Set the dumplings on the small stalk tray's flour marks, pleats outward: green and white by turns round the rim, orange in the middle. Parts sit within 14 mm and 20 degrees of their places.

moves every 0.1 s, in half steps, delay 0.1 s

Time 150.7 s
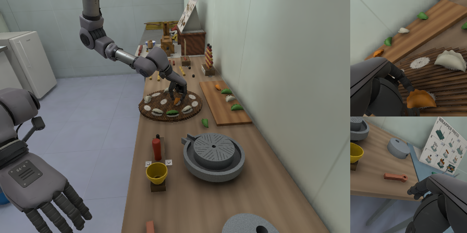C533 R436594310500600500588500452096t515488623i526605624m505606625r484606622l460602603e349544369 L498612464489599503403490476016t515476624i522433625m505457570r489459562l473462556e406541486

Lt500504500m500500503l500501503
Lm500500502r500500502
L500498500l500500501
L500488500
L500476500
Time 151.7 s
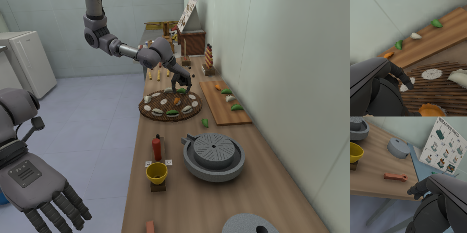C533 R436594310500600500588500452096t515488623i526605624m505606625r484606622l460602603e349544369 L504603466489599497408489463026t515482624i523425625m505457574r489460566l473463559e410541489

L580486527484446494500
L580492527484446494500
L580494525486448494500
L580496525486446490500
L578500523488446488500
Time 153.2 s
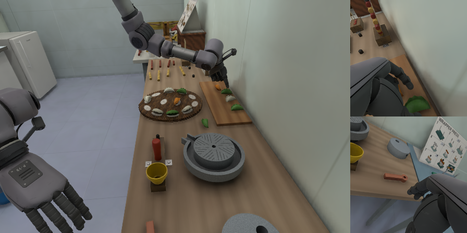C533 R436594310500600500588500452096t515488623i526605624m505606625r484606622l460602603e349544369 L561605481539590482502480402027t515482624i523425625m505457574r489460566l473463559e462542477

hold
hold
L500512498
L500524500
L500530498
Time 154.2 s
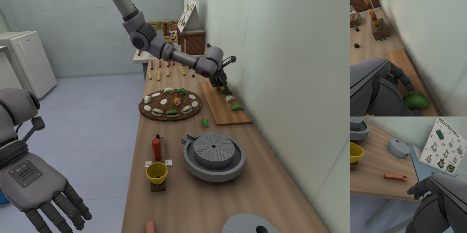C533 R436594310500600500588500452096t515488623i526605624m505606625r484606622l460602603e349544369 L561613481539590482502480402017t515476624i522431626m505457574r489460566l473463559e464542474

Lt500498500i500501500
Lt501497499i500504499m500500499r500500499l500500499
L500498500m500500497r500500497l500500498
L500488500t500497499i499505499l500500497
L498476500500502500500m500500497r500500497
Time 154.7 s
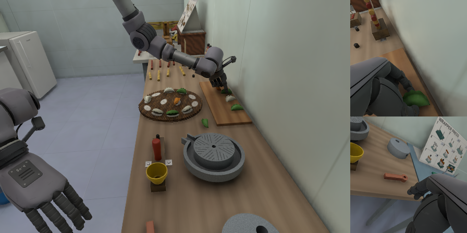C533 R436594310500600500588500452096t515488623i526605624m505606625r484606622l460602603e349544369 L561612481539590482502480402008t515471624i522438625m505457572r489460564l473463558e464542474

L490466496500510500500t500497500m500500497r500499498l500499498
L480462492500522500500r500499498
L466466484500538500500
L456476478500550500500t501496499
L448482473500560500500
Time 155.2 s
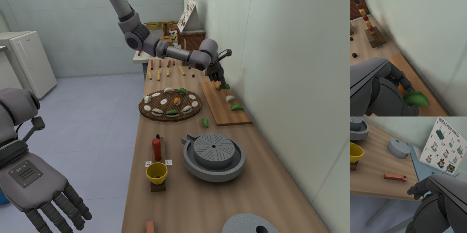C533 R436594310500600500588500452096t515488623i526605624m505606625r484606622l460602603e349544369 L556604478535590475483480404008t515470624i522439625m505457568r488459561l473462555e457543481

L448488471500562500500
L448492469500564500500
L448496469500562500500
L448500469498562500500
L448500471498562500500
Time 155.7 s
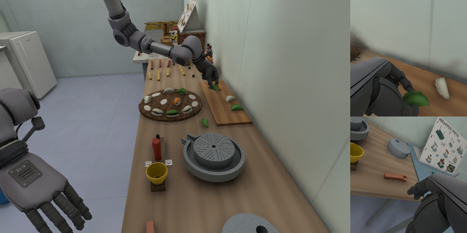C533 R436594310500600500588500452096t515488623i526605624m505606625r484606622l460602603e349544368 L541602470516591461435481427007t515470624i522438625m505457568r488459561l473462555e441542495

L450502471498562502500
L450504469500560502500
L450508469500560500500
L452510469498558500500
L456514474498554500500
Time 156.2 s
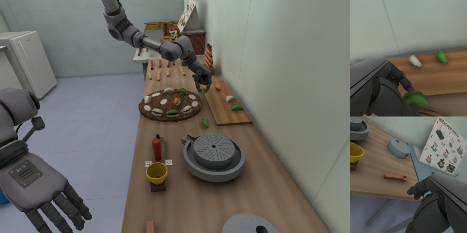C533 R436594310500600500588500452096t515488623i526605624m505606625r484606622l460602603e349544369 L527603462494591459406480471007t515470624i522439625m505457568r488459561l473462555e433537505

L462514476500548500500
L472518482500534502500
L482518488498522502500
L492512496
L498504500500504500500
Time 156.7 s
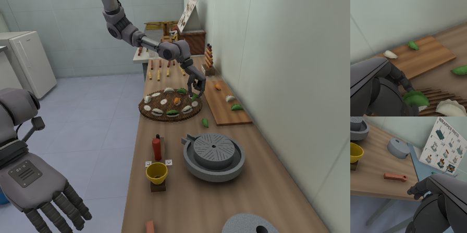C533 R436594310500600500588500452096t515488623i526605624m505606625r484606622l460602603e349544369 L519607458480590462402480503007t515469624i522439625m505457568r488459561l473462555e431535507

hold
hold
L500510500500498500500
L498522500
L498526500500498500500
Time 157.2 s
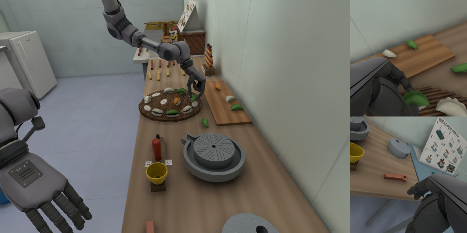C533 R436594311500600500588500452096t515488623i526605624m505606625r484606622l460602603e349544369 L519608458480591463402480503007t515469624i522439625m505457568r488459561l473462555e431536507

L500522500500498500500t501498500
L500516502t500499500i500501500
L500508500t500501500i500499500
hold
Lt500501500i500499500
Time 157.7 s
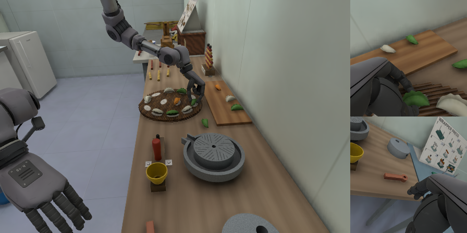C533 R436594310500600500588500452096t515488623i526605624m505606625r484606622l460602603e349544369 L518613458480590462402480502008t515470624i522438625m505457568r488459561l473462555e431538504

L502500500t500501500i500499500
Lt500503500i500497500
L502500500t500507500i501493500m500500502r500500502l500500501
Lt500510500i501490500m500500504r500501503l500501503
Li501492500m500500504r500501504
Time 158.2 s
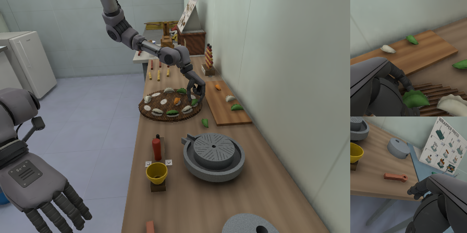C533 R436594310500600500588500452096t515488623i526605624m505606625r484606622l460602603e349544369 L519613458480591462402480502016t515476624i522432625m505457570r489459562l473462556e431538503

Lm500500503l500500503
L500498500m500500502r500500502
L500488500l500500501
L502476500r500500501
L508458500504504498500
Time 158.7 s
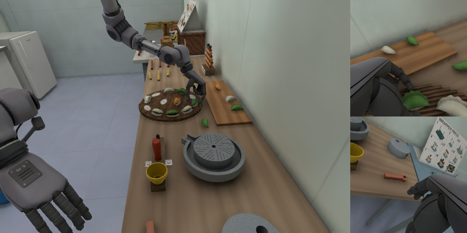C533 R436594310500600500588500452096t515488623i526605624m505606625r484606622l460602603e349544369 L519611458481591462402480502025t515482624i523426625m505457574r489460566l473462559e431538504

L520448500510510494500t500501500i500498500
L540452500520522488500
L560464501530532482500
L570476499532538476500
L570486501532540472500
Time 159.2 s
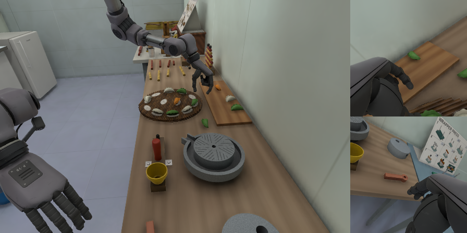C533 R436594310500600500588500452096t515488623i526605624m505606625r484606622l460602603e349544369 L529600459485597481402489517027t514482624i523424625m505457574r489460566l473462559e437536505

L566494503530540470500
L562498503526540468500
L562502503522542466500
L560504505520542466500
L558508507518540466500
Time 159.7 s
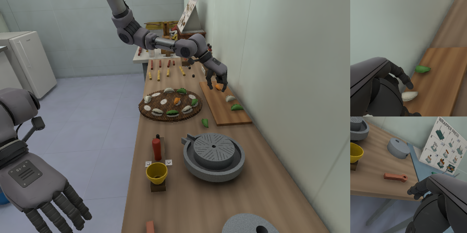C533 R436594310500600500588500452096t515488623i526605624m505606625r484606622l460602603e349544369 L547599460512599506415507552027t514483624i523424625m505457574r489460566l473462559e445540497

L554512507514540466500
L546516506510536472500
L540516506508530476500
L528518504506520482500
L514516502504510488500
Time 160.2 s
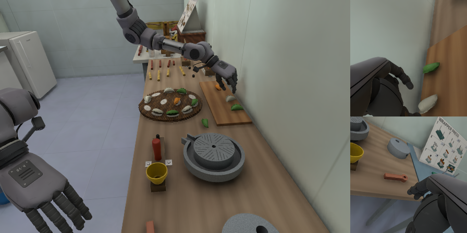C533 R436594311500600500588500452096t515488623i526605624m505606625r484606622l460602603e349544369 L561603462539592508438519576027t514483624i523424625m505457574r489460566l473462559e452539495

L504512500
L502504500500502498500
hold
hold
L498512500500500502500
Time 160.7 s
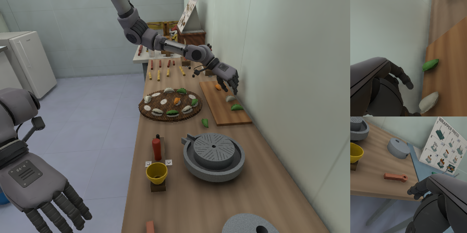C533 R436594311500600500588500452096t515488623i526605624m505606625r484606622l460602603e349544369 L562604462542590508442521579027t514483624i523424625m505457574r489460566l473462559e454540494

L498526500
L500530500
L500528498t501498500i500501500
L500522500t501495500i500504500
L500516500t500492500i499508500
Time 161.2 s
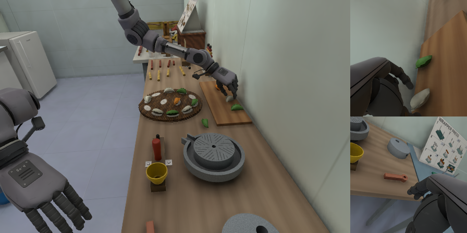C533 R436594311500600500588500452096t515488623i526605624m505606625r484606622l460602603e349544369 L562611462542591508441520579026t515482624i523425625m505457574r489460566l473462559e455540491

L500508500t500490500i499510500
Lt500490500i499511500
hold
Lt500498499i499504499m500500499r500500499l500500499
L500498502m500500497r500500497l500500498
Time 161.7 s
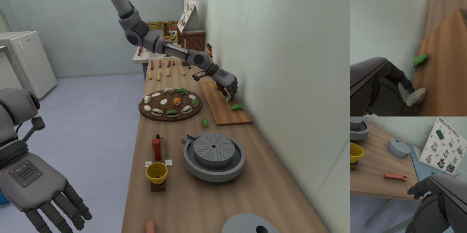C533 R436594310500600500588500452096t515488623i526605624m505606625r484606622l460602603e349544369 L562612462542591508441520579009t515470624i522437626m505457574r489460566l473462559e456541490

L500488500t501496499i500505499l500500497
L498476502500502500500i500504499m500500497r500500497
L490464504500510500500m500500497r500499498l500499498
L480462508500520500500r500499498
L468466512500534500500l500499499
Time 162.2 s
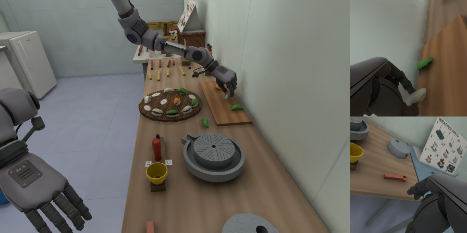C533 R436594310500600500588500452096t515488623i526605624m505606625r484606622l460602603e349544369 L561606462542590506445520581008t515470624i522438625m505457569r489459562l473462556e454540494

L460478516500544500500
L452484517500550500500
L450488517498552502500
L446490517498558502500
L446492517498560502500
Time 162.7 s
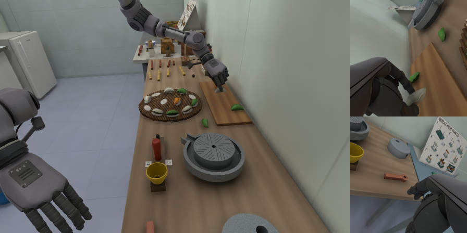C533 R436594310500600500588500452096t515488623i526605624m505606625r484606622l460602603e349544368 L549602466541590489482520596007t515470624i522438625m505457568r488459561l473461555e456528511

L444496517498562502500
L442498519498564502500
L440500521498566502500
L442502519500564502500
L444506517500564502500
